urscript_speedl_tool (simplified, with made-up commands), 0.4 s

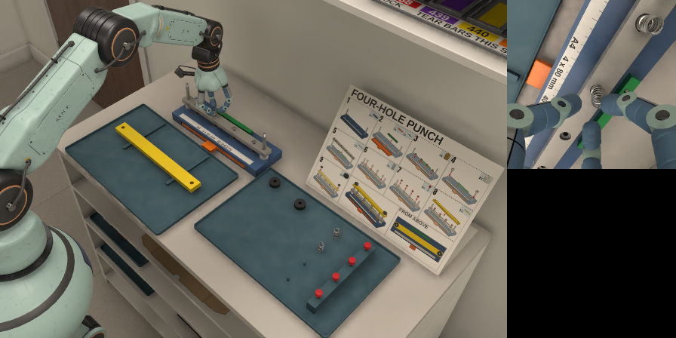R -114 1022 1212, 5 100 1, 69 -4 73, 21, tips 0 -19 147, 16 9 146, -16 9 147. Base. Camera 1125, 0 73 69, 100 0 0

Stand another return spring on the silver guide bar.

speedl(in_tool([-0.210, -0.064, 0.003, 0.01, 0.01, 0.00]), a=5)
rq_move(218)
set_thumb([0.000, 0.000, 0.000])
set_index([0.000, 0.000, 0.000])
set_middle([0.000, 0.000, 0.000])
set_base([0.000, 0.000, 0.000])
